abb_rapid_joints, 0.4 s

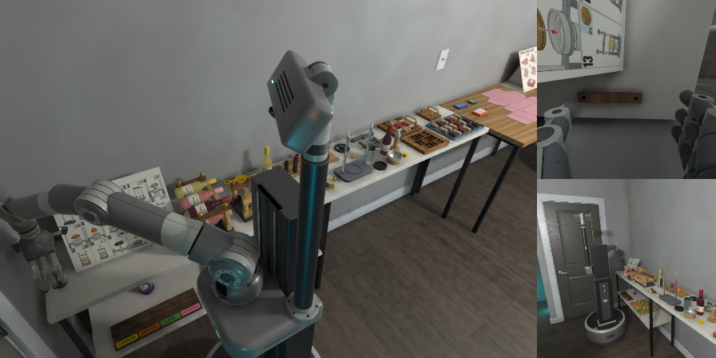R joints 43 64 -6 51 -16 78 -160, 571 -524 887, -1 2 -100, 1 100 2, 148, tips 0 -87 176, 30 85 178, 0 85 178, -30 85 178. Torso joints 777. Base. Camera 273 565 1906, -39 -68 -62, -86 50 -1
MoveAbsJ [43.3,64.3,-5.8,51.2,-15.9,77.9,-159.8], vmax, fine, tool0;
g_MoveTo 148.4;
Set_thumb [0.0,-87.0,176.3];
Set_index [30.3,85.1,177.8];
Set_middle [0.0,84.7,178.0];
Set_ring [-30.3,84.6,178.4];
Set_torso [777.1];
Set_base [0.0,0.0,0.0];

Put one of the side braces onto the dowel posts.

MoveAbsJ [45.5,71.4,-5.6,40.6,-17.2,81.4,-163.5], vmax, fine, tool0;
g_MoveTo 148.8;
Set_index [30.3,84.7,178.2];
Set_middle [0.0,85.0,177.9];
Set_base [0.1,0.0,0.0];
